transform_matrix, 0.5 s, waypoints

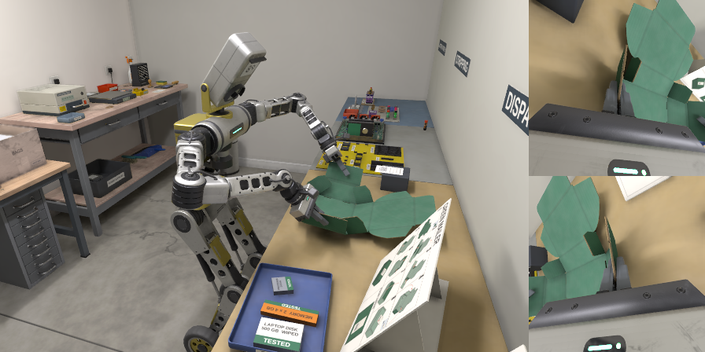R 507 -195 921, 64 28 -72, -4 -92 -40, 3. L 510 196 924, 65 -27 -71, 6 -91 40, 3. Base. Camera 700 -1183 1538, -34 84 -42, 93 37 -2
right matrix: 0.767 -0.044 0.640 0.507 -0.287 -0.916 0.281 -0.195 0.573 -0.399 -0.715 0.921; gripper: 0.003
left matrix: 0.761 0.060 0.646 0.510 0.301 -0.914 -0.270 0.196 0.575 0.401 -0.714 0.924; gripper: 0.003
base: 0.000 0.000 0.000

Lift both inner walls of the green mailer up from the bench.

right matrix: 0.685 0.001 0.729 0.517 -0.274 -0.926 0.259 -0.194 0.675 -0.377 -0.634 0.913; gripper: 0.044
left matrix: 0.682 -0.003 0.731 0.517 0.271 -0.928 -0.257 0.195 0.679 0.374 -0.632 0.913; gripper: 0.047
